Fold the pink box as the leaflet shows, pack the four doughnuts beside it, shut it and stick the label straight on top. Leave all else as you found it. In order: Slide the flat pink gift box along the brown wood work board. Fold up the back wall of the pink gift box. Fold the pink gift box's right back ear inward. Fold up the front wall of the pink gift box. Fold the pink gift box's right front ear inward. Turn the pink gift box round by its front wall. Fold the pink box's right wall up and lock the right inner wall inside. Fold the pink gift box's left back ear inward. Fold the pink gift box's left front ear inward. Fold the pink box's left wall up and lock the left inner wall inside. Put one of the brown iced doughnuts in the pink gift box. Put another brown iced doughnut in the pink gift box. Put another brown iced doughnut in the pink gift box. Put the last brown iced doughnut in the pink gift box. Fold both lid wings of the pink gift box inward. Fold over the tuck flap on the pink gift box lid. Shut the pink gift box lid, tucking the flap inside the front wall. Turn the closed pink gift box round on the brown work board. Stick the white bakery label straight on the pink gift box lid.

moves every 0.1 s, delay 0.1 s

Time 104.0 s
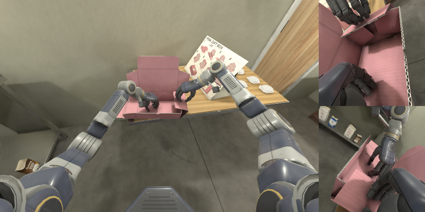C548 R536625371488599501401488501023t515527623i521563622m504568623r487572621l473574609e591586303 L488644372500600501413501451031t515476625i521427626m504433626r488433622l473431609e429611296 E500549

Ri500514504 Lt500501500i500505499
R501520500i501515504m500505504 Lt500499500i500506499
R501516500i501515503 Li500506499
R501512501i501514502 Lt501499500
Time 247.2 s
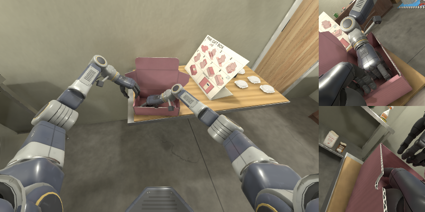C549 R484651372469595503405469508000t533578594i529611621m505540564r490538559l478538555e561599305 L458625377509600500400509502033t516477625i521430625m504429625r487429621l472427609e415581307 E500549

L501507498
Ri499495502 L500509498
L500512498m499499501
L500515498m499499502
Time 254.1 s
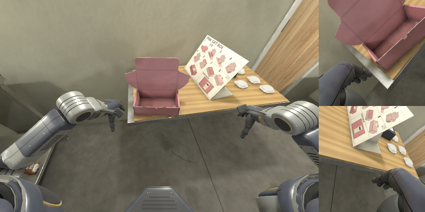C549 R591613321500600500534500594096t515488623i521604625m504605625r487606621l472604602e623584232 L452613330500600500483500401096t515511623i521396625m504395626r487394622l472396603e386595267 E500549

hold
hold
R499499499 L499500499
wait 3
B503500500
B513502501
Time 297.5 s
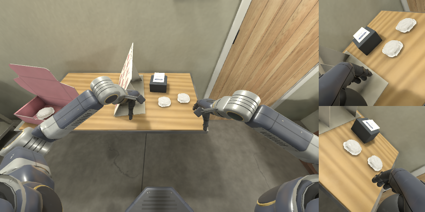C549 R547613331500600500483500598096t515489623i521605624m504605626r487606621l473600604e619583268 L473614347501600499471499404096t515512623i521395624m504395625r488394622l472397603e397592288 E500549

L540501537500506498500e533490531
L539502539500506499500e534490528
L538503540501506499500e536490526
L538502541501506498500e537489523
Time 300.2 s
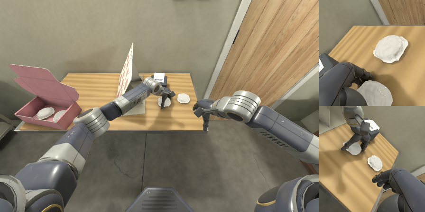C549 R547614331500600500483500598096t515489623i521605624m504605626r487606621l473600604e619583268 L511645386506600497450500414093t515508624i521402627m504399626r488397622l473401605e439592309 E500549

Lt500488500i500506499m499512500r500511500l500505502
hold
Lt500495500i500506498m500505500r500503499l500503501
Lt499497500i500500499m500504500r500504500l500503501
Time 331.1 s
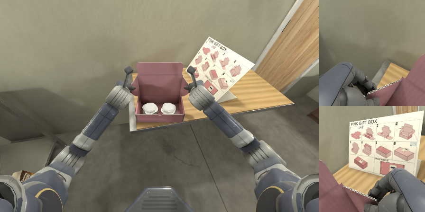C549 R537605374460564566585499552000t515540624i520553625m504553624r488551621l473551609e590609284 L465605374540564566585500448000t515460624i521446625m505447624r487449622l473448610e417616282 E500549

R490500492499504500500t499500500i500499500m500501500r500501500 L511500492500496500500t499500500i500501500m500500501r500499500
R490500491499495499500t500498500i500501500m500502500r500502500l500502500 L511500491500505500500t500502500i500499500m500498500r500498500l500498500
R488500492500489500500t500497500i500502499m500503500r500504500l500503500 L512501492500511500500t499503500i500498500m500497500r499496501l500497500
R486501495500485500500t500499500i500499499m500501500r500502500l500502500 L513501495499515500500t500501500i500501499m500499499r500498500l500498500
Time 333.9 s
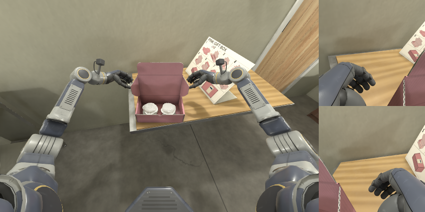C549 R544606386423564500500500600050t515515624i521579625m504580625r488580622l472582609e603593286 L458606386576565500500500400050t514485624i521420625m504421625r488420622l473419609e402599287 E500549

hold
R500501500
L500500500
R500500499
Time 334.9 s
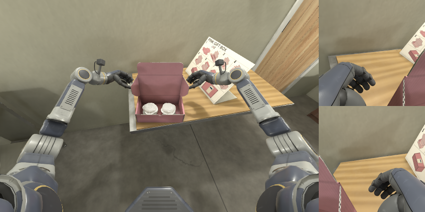C549 R542607385423564500500500600050t515515624i521579625m504580625r488580622l472582609e604594285 L460607385577564500500500400050t515485624i521420625m504421625r488420622l473418609e402600286 E500549

R474499490500500502500t501503500i500497500m500497500r500497500l500497500e497503501 L526499490t500497500i500503500m500503500r500503500l500503500e505505501
R476500495t501505500i500498500m500499500 L524499495500501499500t501495500m500501500e506502504
R479500499500500501500t502510500i500495500m500498500r500495500l500495500 L521500499500501499500t501490499i500505500m500502500r501505500l500505500e507500506
R483500501t502514498i500493499m500497499 L517500501500500499500t502485498i500507499m500504499r500504500
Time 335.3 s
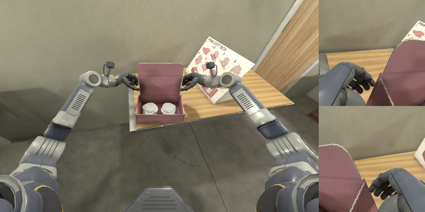C549 R531607381422562500501500600046t514517624i521578625m504578625r488578622l473580609e603595285 L471606381578563500499500400046t514483624i521422625m504422625r487422622l473420609e403602286 E500549

R486499502r500496500l500496500 L514500502t502488498r500505500l500505500
R489499503t501502500i500497500m500497500r500496500l500496500 L511500502t501497500i500502500m500503500r500505500l499505500
R491499503t501499501m500497501r500495500l500495500 L508500503i500501500m500503500r500505500l499505500
R493500502t501500501i500499501l500496500 L507499502t501501501i500502500r500504500l500504500
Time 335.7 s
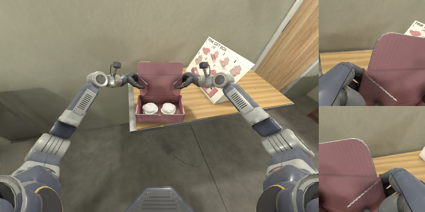C549 R525607382422562500501500600030t515528622i521572624m504575624r488573622l473575609e601594288 L477607382578562499499500400029t515471622i521428625m504426624r488428622l473426609e406602288 E500549

R495500502t501502500i500498500m500498500r500497500l500497500 L506499502t501499500m500502500r500503500l500503500
R495499502t501503500i500497500m500498500r500497500l500497500 L505499502t501497500i500503500m500502500r500502500
R495499502t501503500i500497500m500497500r500497500l500497500 L504500502r500502500l500502500
R496499502t501504500i500497500 L504500502t501497500m500502500
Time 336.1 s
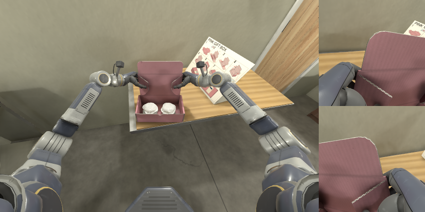C549 R522607383422562500501500600029t515528623i521570625m504572625r488568622l473570609e600594290 L480607383578562499499500400028t514472623i521430625m504429625r488432622l472430609e407601290 E500549

R497500502t501505499i500496499m500497499r500498500l500498500 L503499502t501497499i500503499m500502500r500502500l500502500
R497500502r500498500l500498500 L503499502t501497499m500502500r500502500l500502500
R497500502m500498500r500498500l500498500 L502499502t501497500i500502500
R498499501 L502499501
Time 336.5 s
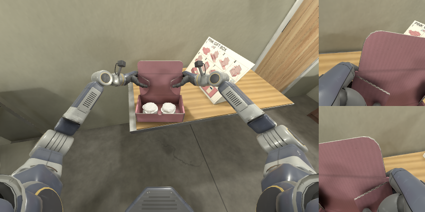C549 R521607385422562500501500600022t515531623i520567625m504568624r488565622l472567609e599594291 L481607385578562499499500400023t514470623i521433624m505431624r488434622l472432609e408601291 E500549

R499499500 Lm500501500l500501500
Rt501502500i500498500m500499500r500499500l500499500 Lt501497499i500502500m500502500r500502500l500502500
Lt501497499i500503500
Rt501503500l500499500
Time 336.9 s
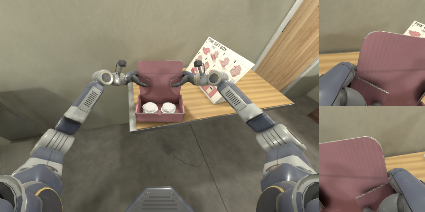C549 R520607385422562501501500600020t515532623i520566624m504567625r488564622l472566609e598593291 L482607385578562499499500400021t514469623i521433625m505432624r488435622l473434609e408601292 E500549

Ri500498500m500499500r500499500l500499500 Lt501496499m500501500l500501500
Rr500498500l500499500
Rt501503500i500497500m500498500l500498500 Lr500501500l500501500
Rr500498500 Li500502499m500501500
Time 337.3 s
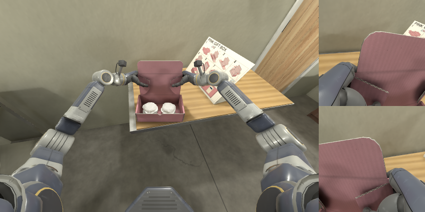C549 R520607385422562501501500600018t515532623i520565625m504566625r488563622l472565609e598593291 L482607385578562499499500400019t515468623i521435625m505434624r488437622l473435609e408601292 E500549

Rt501505499 Lt501497500r500501500
Rt501507498i500496499m500499500r500498499
Rt501507498r500498499 Li500501500r500501500l500501500
Rt501508498i500495499m500497499l500498500 Lt501496499
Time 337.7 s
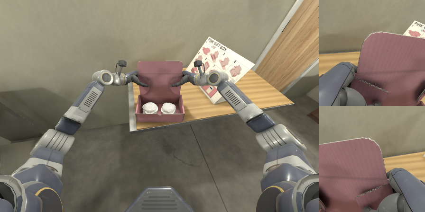C549 R520607385422562501501500600015t515534623i520563625m504565625r488562622l472563609e598593291 L482607385578562499499500400017t515467623i521436624m505435624r488438622l473436609e408601292 E500549

Rt500506498i500495499 L500499500i500502500m499501500r500501500
Lr500501500l500501500
Ri500495499m500498500r500498500l500499500 Lm500501500r500501500
Rt499499501i500498500m500500501r500500501
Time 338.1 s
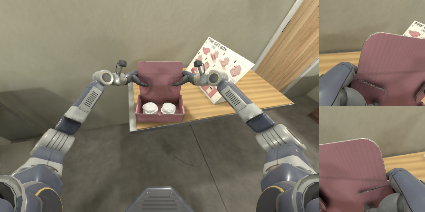C549 R520607385422562501501500600008t515539622i521561625m504562624r488561621l472561609e598593291 L482607385578562499499500400015t515467623i521437624m504435624r488438622l473437609e409601292 E500549

Li500501500m500501500
Ri500498499r500499500l500499500
Rt500503499i500497499m500499499l500498500 Lr500501500
Rt500503499 L499499499t501496499l500501500
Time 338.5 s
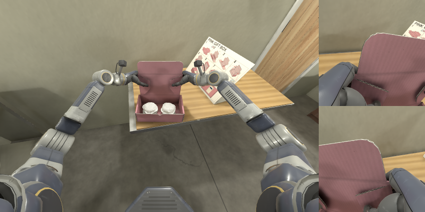C549 R520607385422562501501500600010t515537623i521561625m504562625r488560622l472561609e598593291 L482607385578562499499500400015t515466623i521437625m504436624r488439622l473437609e408601292 E500549

R505499499m500499500 L494499499
R511498498 L488498499i500502500
R518498498t500501500i500499500 L482498498t500496499m500501500
R522498497t500499500i500501500m500501500r500501500l500501500 L478498497t500499500i500501500m500500501e492499494
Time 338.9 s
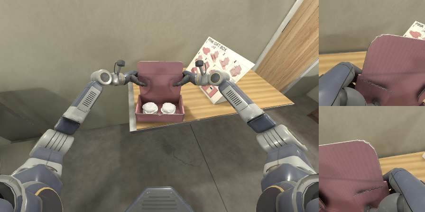C549 R523607385422562500501500600008t515537623i521561625m504561625r487560622l472559609e599594290 L479607385578562500500500400013t516465623i521438625m504437624r488439622l473438609e408601291 E500549

R526498496t500498500i500502500m500503500r500502500l500503500 L475498496t500501501i500499500m500499501r500499499l500498500e490499492
R528497496t500501500i500500499m500500499r500499500l500501500 L473498495t500506501i500496500m500496500r500496499l500494500e491500492
R529498496t500501500i500501500m500501500r500501500l500501500 L471498495t500510501i500494500m500494500r500491500l500491500e492501492
R528498496t500495500i500504500m500504500r500507500l500506500 L471498496t499507501i500496500m500497500r500494500l500494500e493500493
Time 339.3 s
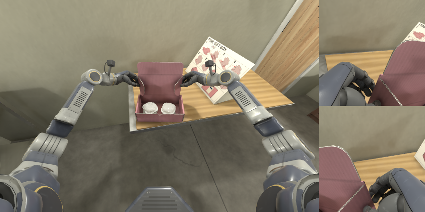C549 R533606384422562501501500600012t515535623i521562625m504563624r487561622l472561609e602595286 L469606384578562500500500400016t516467624i521436625m504435625r488438621l473436609e404601288 E500549

R526498497t500487501i500510501m500510501r500513500l499514500 L474498497t499509500i500493500m500494500r500492500l500492500e494498495
R523498498t500487501l499513500 L478498498t500506500i500495500e495498497
R513499499t500491501l501508500 L486499499e497498499
R504499499t500495500i500502500m500502500
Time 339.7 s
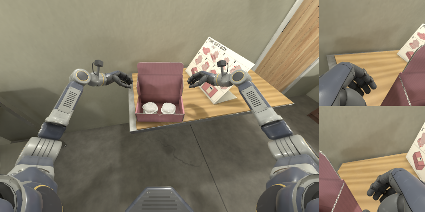C549 R545606383422562501501500600030t515526624i521570625m504571625r487571622l471573609e605595283 L457605383579562500500500400034t515478624i521428625m504429625r488428622l473426610e401601285 E500549

Ri500501500
hold
hold
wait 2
R500498498 L501498498
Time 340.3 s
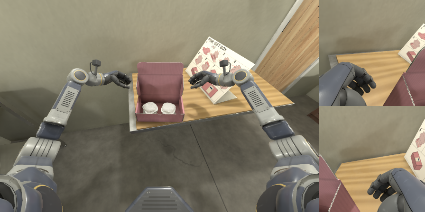C549 R546606383422562501501500600036t515521624i521572625m504573625r487573622l473575609e605595283 L456606383578562499499500400037t515479624i521427625m504427625r488427622l473425609e400600285 E500549

hold
hold
hold
Rt505502501i500505500m500501500
Rt529516498i501523499m500514503r500505501l500501500
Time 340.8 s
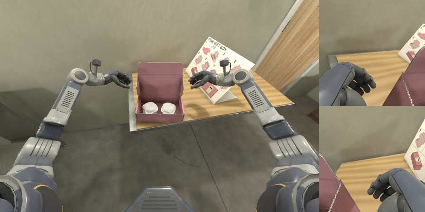C549 R546605383422562501501500600037t515521624i521572625m504573625r487573622l473575609e605595283 L456605383578562499500500400037t515479624i521427625m504427625r488427622l473425609e400600285 E500549

Rt548536486i503545491m500540501r498525501l497508499
Rt546554468i505554481m500557492r497545494l493521495
Rt519561457i504541478m500558479r496557480l490536486
Rt493549463i502522484m500534482r497544477l492534482
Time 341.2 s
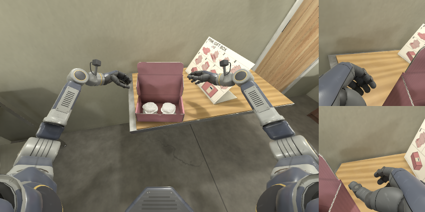C549 R546605383422562501501500600045t569565604i525626613m504623623r485609620l468591607e605595283 L456605383578562499499500400037t515479624i521427625m504427625r488427622l473425609e400600285 E500549

Rt486528478i501509492
Rt495508493i500497503m500501499
Rt499496506i498455519m500474515r500492506l499500499
Rt497483517i496414500m501421510r503445521l502478512
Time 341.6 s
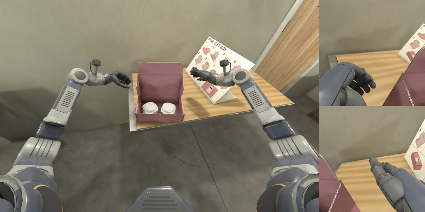C549 R546605383422562501501500600024t561601575i526635606m504645610r483642600l461618590e605595283 L456605383578562499499500400037t515479624i521427625m504427625r488427622l473425609e400600285 E500549

Rt486473522i495416462m501400470r506404496l511435507
Rt478472518i496453446m501428443r507412454l516423474
Rt481482510i498488465m501474451r500453442l511448454
Rt487492503r501491465l507485460
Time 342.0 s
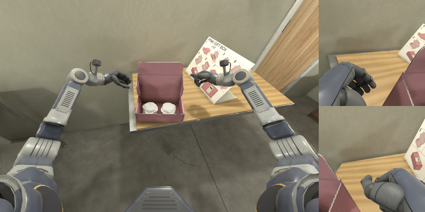C549 R546605383422562501501500600000t543573599i521542572m505539579r488539583l473541584e605595283 L456605383578562499499500400037t515479624i521427625m504427625r488427622l473425609e400600285 E500549

Rt495495501i500500495m500500493r501500490l503500483
Rm500501495r500501494l501501494
R502492496501500498500t500497501 L495504498499503501500t500509500i500491500m500491500r500491500l500491500
R505479491503500492500e511484498 L486512495498509504500t500517500i500483500m500483500r500484500l499483499
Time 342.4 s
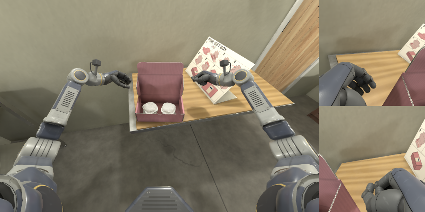C549 R546605383422562501501500600000t535566601i520542564m506540565r490537560l478537555e605595283 L456605383578562499499500400038t515479624i521427625m504427625r488426622l473424610e400600285 E500549

R509466486505500488500e517474496 L479521492496513507500t500524500i500478500m500477500r500482501l499479496
R511455481505499487500e519468495 L477529490496514508500t500525499i500476499m500475500r500475500l500483493
R505450481505499487500e516463499 L484536493496514507500
R492449484505499487500 L497539499496513507500l500493496
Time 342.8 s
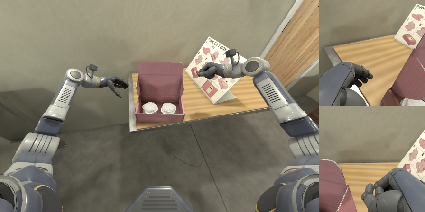C549 R550590377434575505500493600000t535565602i520542564m506540564r490538559l478538555e612585281 L447617380570569481481493402095t515508624i521398625m504398626r487399623l473402606e400597287 E500549

R476454490504499488500 L506535503496514508500l499494497
R462463497504499488500 L508526506496514508500
R453473502505500487500e484460528 L505514505497510506500
R448480505505500487500e475461532 L502505501499505504500
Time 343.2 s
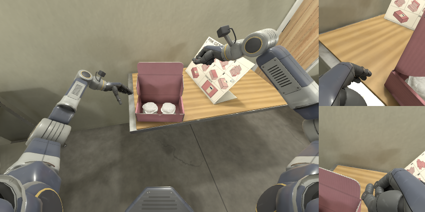C549 R539572374449585510497487599000t535565602i520542564m506540564r490538559l478538555e613568286 L449630381557574464462484409096t515512623i521394624m504394625r487393622l472396603e408592297 E500549

R447485507505499488500e468465533
R446492508505499488500
R447499510506500487500
R448504513506500487500e453481529
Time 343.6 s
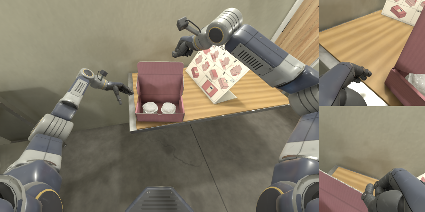C549 R516567378466593516493481598000t535565602i520542564m506540564r490538559l478538555e600552300 L449631381554575462461483410096t515512623i521394624m504394625r487393622l472396602e410590300 E500549

R448507513505500488500e449483526
R448508513505500488500e444486523
R454507511505499487500
R465504508505499487500
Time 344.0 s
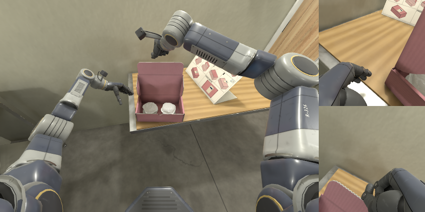C549 R494571385484596523488475596000t535565602i520542564m506540564r490538559l478538555e578545311 L449631381554575462461483410096t515512623i521394624m504394625r487393622l472396602e410590299 E500549

R479502504504500490500 L501499499
R492500501503500496500
hold
hold
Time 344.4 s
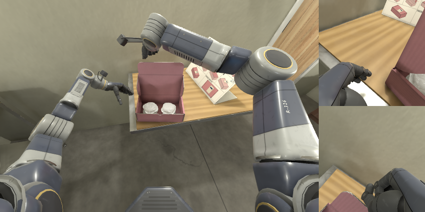C549 R487572387496596527485472595000t535565602i520542564m506540564r490538559l478538555e565543314 L449631381554575462461483410096t515512623i521394624m504394625r487393622l472396602e410590300 E500549

hold
hold
hold
R501500498
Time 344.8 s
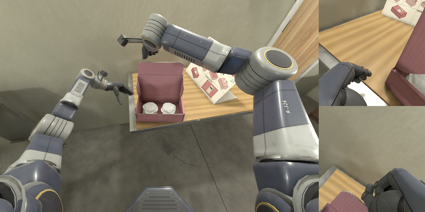C549 R487572387495596527485472595000t535565602i520542564m506540564r490538559l478538555e565543314 L449631381554575462461483410096t515512623i521394624m504394625r487393622l472396602e410590300 E500549

R502500498
hold
hold
hold
L519503496
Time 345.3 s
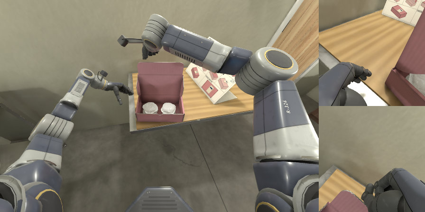C549 R487572387495596527485472595000t535565602i520542564m506540564r490538559l478538555e565543314 L449631381554575462461483410096t515512623i521394624m504394625r487393622l472396602e410590300 E500549

R501500499 L537507494
R501506499 L545508493e508512499
R501512499 L541507493e508509499
R501516499 L525504490e503509496
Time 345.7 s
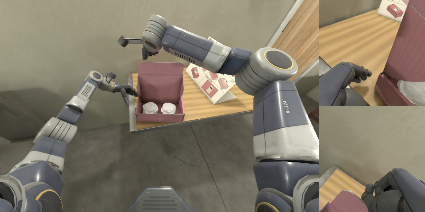C549 R487573387495596527485472595000t535565602i520542564m506540564r490538559l478538555e565543314 L461634379554575462461483410096t515512623i521394624m504394625r487393622l472396602e412594299 E500549

R501515498 L509501487e496508492
R500510491501500500500 L500500490
R500504483503500500500
R500504480503500500500e508498498
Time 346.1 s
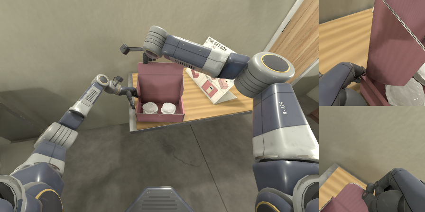C549 R487579386495596528485471595000t535567600i520542564m506540564r490538559l478538555e566546314 L468635375554575462461483410096t515512623i521394624m504394625r487393622l472396602e411598296 E500549

R500505481503500500500e507498498
R500506480504500500500t500498503e508500498
R500508478505500501500t499497504e509502498
R500509477505500501500
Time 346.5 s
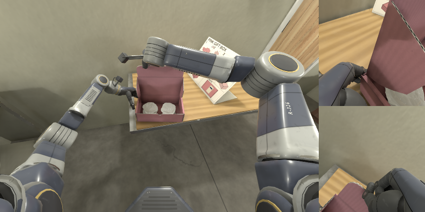C549 R487580378494594534485465593000t535567599i520542564m506540564r490538559l478538555e570545314 L468635376554575462461483410096t515512623i521394624m504394625r487393622l472396602e411598296 E500549

R500510478505500500500t499496505
R500513479505500500500
R500516480505500500500t500495505
R500518480504500500500t500494506e500506501
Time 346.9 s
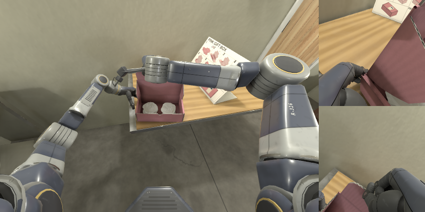C549 R486582369492590542486457589000t534568600i520542564m506540564r490538559l478538555e573546313 L468635376554575462461483410096t515512623i521394624m504394625r487393622l472396602e411598296 E500549

R501520481504500499500
R500523484504501499500t500493508
R500526486503501499500t500492508
R500528487503500499500t500491509
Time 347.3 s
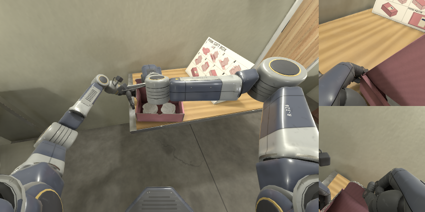C549 R486586362490586550487449585000t534569598i520542564m506540564r490538559l478538555e573549314 L467635376554575462461483410096t515512623i521394624m504394625r487393622l472396602e411598297 E500549

R501529489503501499500t499491510e493511503
R501526490503501499500t499491509e494511503
R501524490504501499500e492515503
R501523490504500500500t499495504e492515502
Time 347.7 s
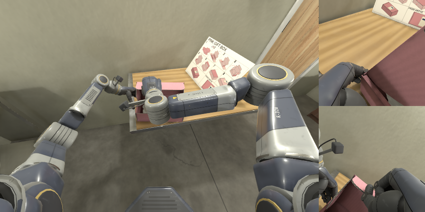C549 R486596356490583555487444582000t535563604i520542564m506540564r490538559l478538555e572554314 L468635376554575462461483410096t515512623i521394624m504394625r487393622l472396602e411597296 E500549

R501523490504500500500t499497503
R502522494504500500500t499498502
R502522497504501500500t499499501
R502522499503501500500e495513501
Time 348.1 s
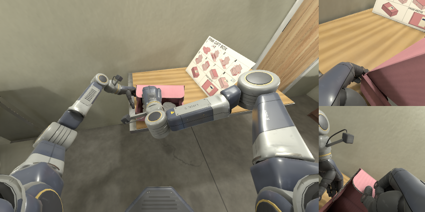C549 R486604352489579560487439578000t534562606i520542564m506540564r490538559l478538555e570559315 L468634376554575462461483410096t515512623i521394624m504394625r487393622l472396602e411597296 E500549

R501520499503500500500t500500501e494512500
R501513499t500500501e496507500
Rt501500500
R501502500
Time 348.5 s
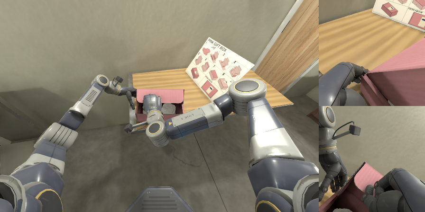C549 R486613352489577563487436575000t534564604i520542564m506540564r490538559l478538555e567566316 L468636376554575462461483410096t515512623i521394624m504394625r487393622l472396602e411598296 E500549

R501498501499501500500t500499500
R501484503493501499500t500499500
R501468506487500497500e511473498 Le500499501
R502458512485500497500t500500501e513465496
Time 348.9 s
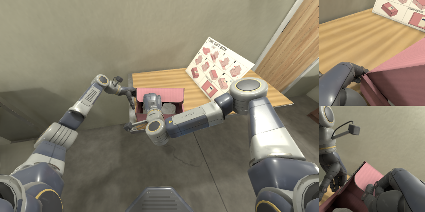C549 R486610352490579560488439578000t534565602i520542564m506540564r490538559l478538555e568564315 L468635376554575462461483410096t515512623i521394624m504394625r487393622l472396602e411598296 E500549

R501456516484500497500e510466495
R500458515483500497500
R498463512482500497500t500501499 L501499499500500500500
R494474519482500497500
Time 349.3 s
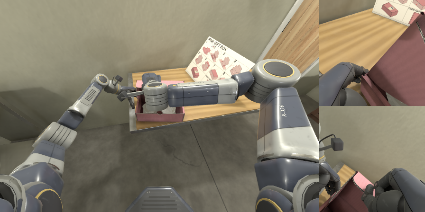C549 R487592358494592540485460590000t534564603i520542564m506540564r490538559l478538555e572549314 L468635376554575462461483410096t515512623i521394624m504394625r487393622l472396602e411597296 E500549

R490482529482500497500
R489489534481500497500e471496505
R489493535482500498500e465498505
R490494533485500498500
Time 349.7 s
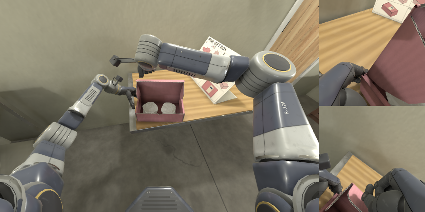C549 R483584368498599512484488598000t534565603i520542564m506540564r490538559l478538555e564545315 L468635376555575462461483410096t515512623i521394624m504394625r487393622l472396602e411597296 E500549

R492495529486500498500
R494496522489500498500
R499499511
hold
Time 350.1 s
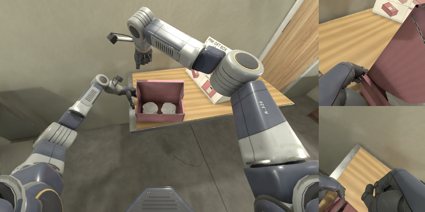C549 R479582380501600490484510598000t535565603i520542564m506540564r490538559l478538555e547545315 L468635375555575462461483410096t515512623i521394624m504394625r487393622l472396602e411597296 E500549

R503499499
hold
hold
R501500499500500500500
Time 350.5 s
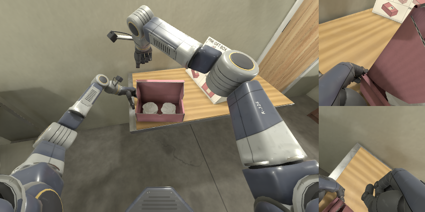C549 R479582381501599490484510598000t535565603i520542564m506540564r490538559l478538555e546545315 L468635375555575462461483410096t515512623i521394624m504394625r487393622l472396602e411597296 E500549

Rt500497503i500496508m500500502
Rt499484513i500496532m500499517r501496507l500499502
Rt491454523i501521556m499519548r500503537l502495519
R501499499t485439518i502555553m499548556r497535560l499513546
